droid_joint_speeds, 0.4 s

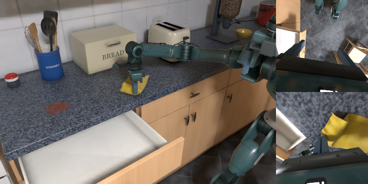R joints 60 71 -43 77 77 -106 -157, 443 -538 932, -1 0 -100, -39 -92 0, 2. L joints 144 6 -102 78 -37 97 -110, 351 -31 1201, 0 0 -100, 0 100 0, 110. Torso joints 332. Camera 949 217 1503, -48 -69 -54, -82 57 -1

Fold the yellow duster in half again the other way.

[0.01, 0.00, 0.00, 0.00, 0.00, -0.01, 0.00, 0.78, 0.00, 0.00, 0.00, 0.00, 0.00, 0.00, 0.00, 0.00, 0.000]
